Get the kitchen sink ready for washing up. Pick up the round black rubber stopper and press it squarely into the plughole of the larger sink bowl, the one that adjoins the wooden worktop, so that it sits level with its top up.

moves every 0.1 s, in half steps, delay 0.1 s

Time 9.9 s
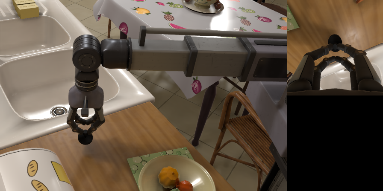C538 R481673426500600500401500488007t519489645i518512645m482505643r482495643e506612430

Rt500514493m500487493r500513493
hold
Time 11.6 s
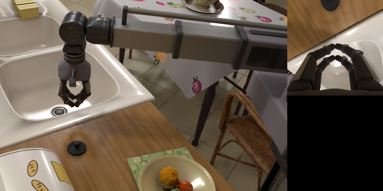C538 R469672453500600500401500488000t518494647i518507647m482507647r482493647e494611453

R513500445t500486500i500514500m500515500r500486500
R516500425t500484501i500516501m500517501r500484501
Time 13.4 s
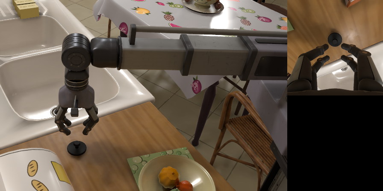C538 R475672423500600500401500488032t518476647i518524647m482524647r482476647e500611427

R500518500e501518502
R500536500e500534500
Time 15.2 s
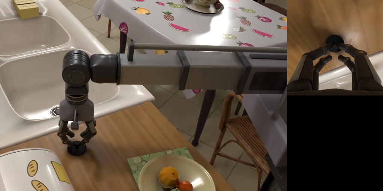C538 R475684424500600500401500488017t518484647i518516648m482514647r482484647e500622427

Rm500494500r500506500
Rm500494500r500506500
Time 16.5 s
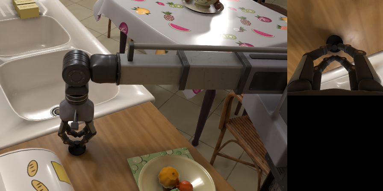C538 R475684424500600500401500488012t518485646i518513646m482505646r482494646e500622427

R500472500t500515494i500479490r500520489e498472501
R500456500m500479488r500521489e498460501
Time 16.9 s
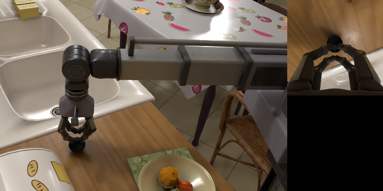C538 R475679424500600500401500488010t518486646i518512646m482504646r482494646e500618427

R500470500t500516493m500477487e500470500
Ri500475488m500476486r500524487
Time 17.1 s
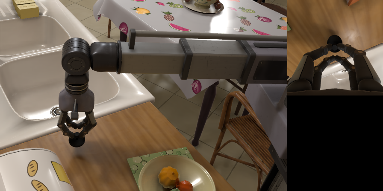C538 R475674424500600500401500488010t518487646i518512646m482504646r482494646e500613427

Rt500517492i500475487m500475485r500524486
Rr500525486
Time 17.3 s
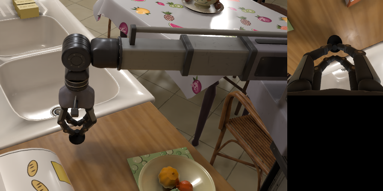C538 R475673424500600500401500488010t518487646i518512646m482504646r482494646e500611427

Rt500518491i500474486m500474484r500525485
Rr500526485
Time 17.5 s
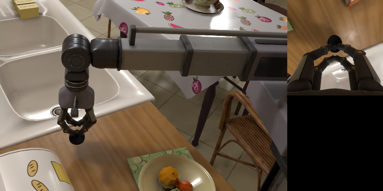C538 R475673424500600500401500488009t518487646i518512646m482504646r482494646e500611427

R496500508t500519491i500473485m500473483r500527484
R489500529
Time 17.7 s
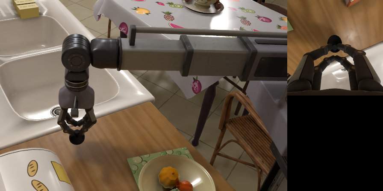C538 R475673424500600500401500488009t518487646i518512646m482504646r482494646e500611427

R479500556i500472484m500472482r500528483
R468500579i500471484m500471482
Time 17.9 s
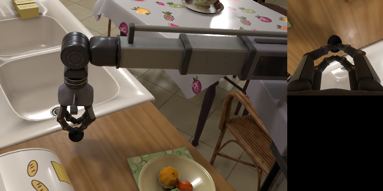C538 R474673427500600500401500488009t518487646i518512646m482504646r482494646e499611430

R461500596t500520490i500471483m500471481r500529482
R459500601
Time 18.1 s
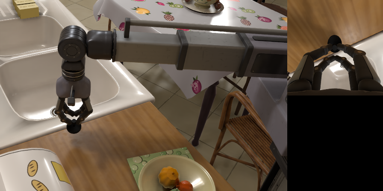C538 R470673436500600500401500488008t518487646i518511646m482504646r482495646e496611436

R459500603i500470482m500470480r500530481
R461500600t500521489i500469482m500469479
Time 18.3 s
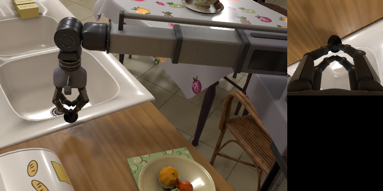C538 R466673447500600500401500488008t518487646i518511646m482504646r482495645e492611446

R462500600r500531480
R461500602t500522488i500468481m500468478r500531479
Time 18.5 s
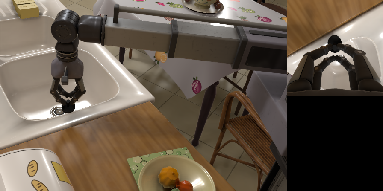C538 R462673458500600500401500488008t518487646i518511646m482504646r482495645e488611455

R461500600
R461500600
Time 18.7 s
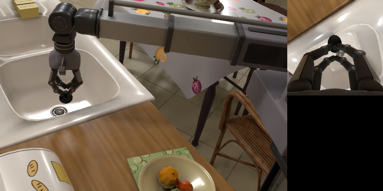C538 R458673469500600500401500488008t518488645i518511646m482504646r482495645e484611465

R459500603
R461500600
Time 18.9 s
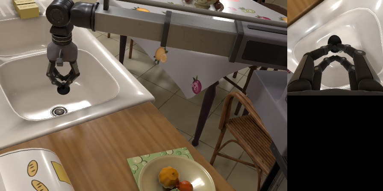C538 R454673479500600500401500488008t518488645i518511646m482504646r482495645e480611474

R462500598
R464500591
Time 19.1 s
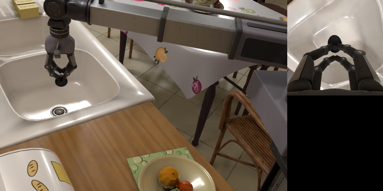C538 R450673490500600500401500488008t518488645i518511646m482504646r482495645e476611483

R469500576
R477500557
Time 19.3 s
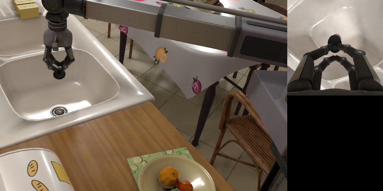C538 R447673499500600500401500488008t518488645i518511646m482504646r482495645e472611492

R487500536
R494500515
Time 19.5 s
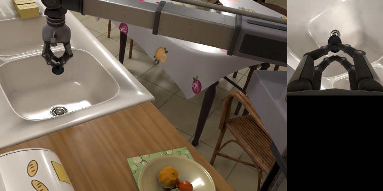C538 R445673505500600500401500487008t518488645i518511646m482504646r482495645e469611498

hold
R500500500
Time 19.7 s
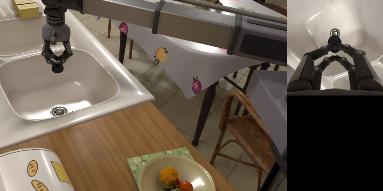C538 R444673506500600500401500487008t518488645i518511646m482504646r482495645e469611500

hold
R500502500
R500508500e498508501
R500520500e498520501
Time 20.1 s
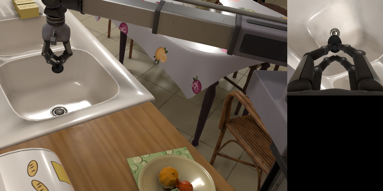C538 R444673506500600500401500488008t518488645i518511646m482504646r482495645e469611500

R500532500e498532501
R500544500e498540501
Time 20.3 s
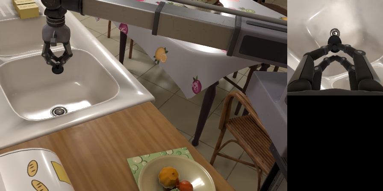C538 R444675506500600500401500488008t518488645i518511646m482504646r482495645e469613500

R500552500e498546501
R500558500e498546501
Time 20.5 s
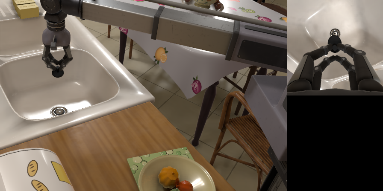C538 R444679506500600500401500488008t518488645i518511646m482504646r482495645e469617500

R500558500e498546501
R500560500e498546501
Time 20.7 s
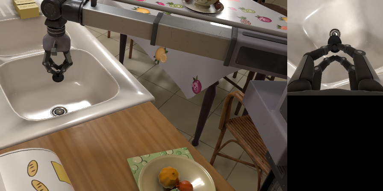C538 R444684506500600500401500488008t518488645i518511646m482504646r482495645e469622500

R500558500e498544501
R500560500e498544501
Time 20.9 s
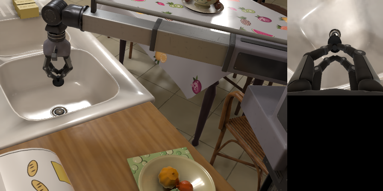C538 R444689506500600500401500488008t518488645i518511646m482504646r482495645e469628500

R500560500e498546501
R500558500e498546501
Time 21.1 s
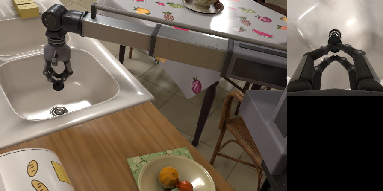C538 R445694506500600500401500488008t518488645i518511646m482504646r482495645e469632500

R500560500e498546501
R500558500e498546501
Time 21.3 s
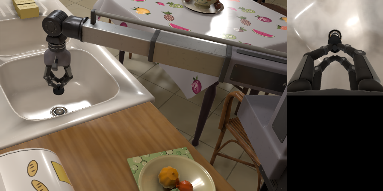C538 R444699506500600500401500488008t518488645i518511646m482504646r482495645e469637500

R500560500e498546501
R500558500e498546501
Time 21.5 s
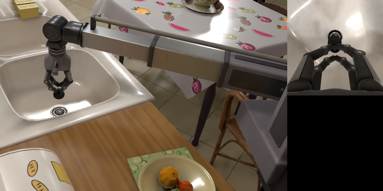C538 R445704506500600500401500488008t518488645i518511646m482504646r482495645e469642500

R500558500e498546501
R500558500e498546501
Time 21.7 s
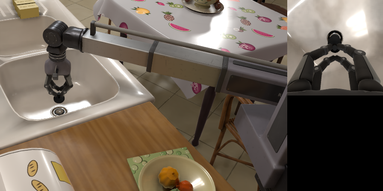C538 R445709506500600500401500488008t518488645i518511646m482504646r482495645e469647500

R500554500e498546501
R500546500e498546501
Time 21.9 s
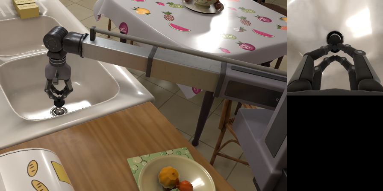C538 R444714506500600500401500488008t518488645i518511646m482504646r482495645e469652500

R500532500e498532501
R500514500
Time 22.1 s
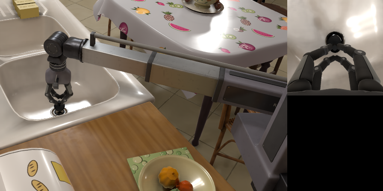C538 R444719506500600500401500488008t518488645i518511646m482504646r482495645e469657500

hold
hold
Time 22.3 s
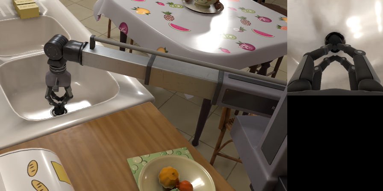C538 R444721506500600500401500488008t518488645i518511646m482504646r482495645e469659500

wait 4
R500502500
R500504500
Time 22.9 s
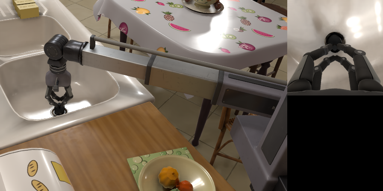C538 R444721506500600500401500488008t518488645i518511646m482504646r482495645e469659500

R500506500
R500506500
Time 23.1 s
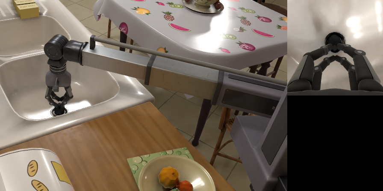C538 R444721506500600500401500488008t518488645i518511646m482504646r482495645e469659500

R500508500
R500508500
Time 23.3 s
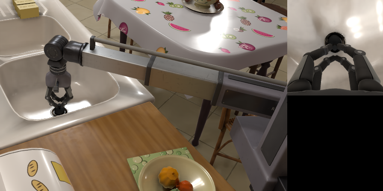C538 R444722506500600500401500488008t518488645i518511646m482504646r482495645e469660500

R500508500
R500508500
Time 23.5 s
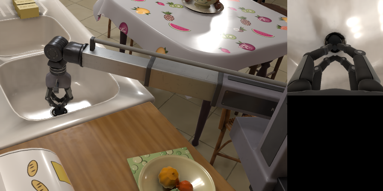C538 R444723506500600500401500488008t518488645i518511646m482504646r482495645e469661500

R500510500
R500512500
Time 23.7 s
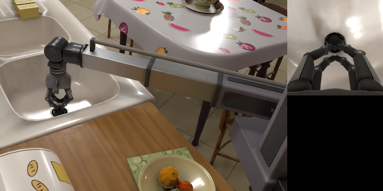C538 R444723506500600500401500488008t518488645i518511646m482504646r482495645e469662500

R500512500
R498514501t500520490r500532479
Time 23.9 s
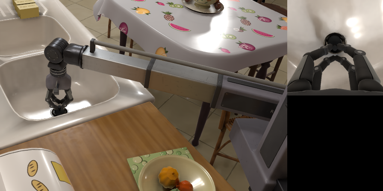C538 R445724506500600500401500488007t518488645i518511646m482504646r482495645e469663500

R498514501t500521489
R498514501
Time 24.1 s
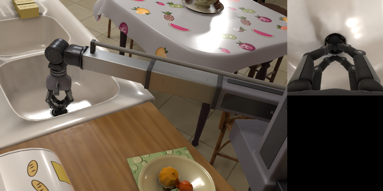C538 R445725506500600499401500488007t518488644i518511645m482504646r482495645e469664500

R499512503
R499512503
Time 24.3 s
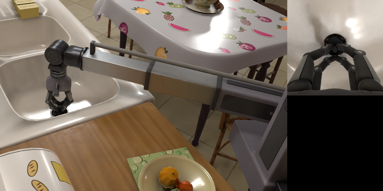C538 R445726505500600499401500488005t518489644i518510644m482504646r482495645e469665500

R497514503502500499500
R496504501500500500500e500498500
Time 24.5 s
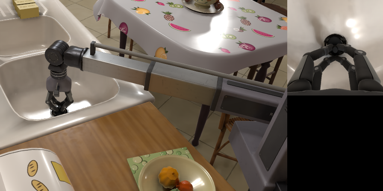C538 R445727505500600499401500488005t518490643i518511643m482504646r482495645e468666500

hold
R496500501
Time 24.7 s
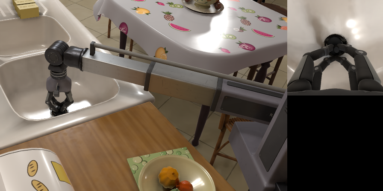C538 R445727505501600497401500488005t518491642i518512644m482504646r482495645e468666501

hold
hold
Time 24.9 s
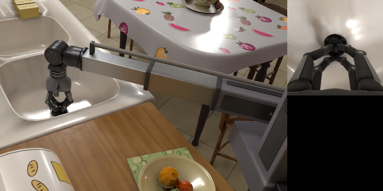C538 R445727505501600497401500488005t518490643i518511644m482504646r482495645e468666501

hold
R498500501
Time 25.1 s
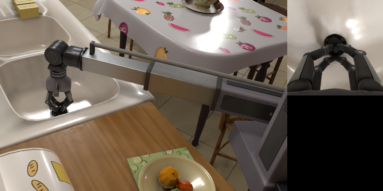C538 R445727505500600498401500488005t518490643i518511644m482504646r482495645e468666501

R498498501
hold
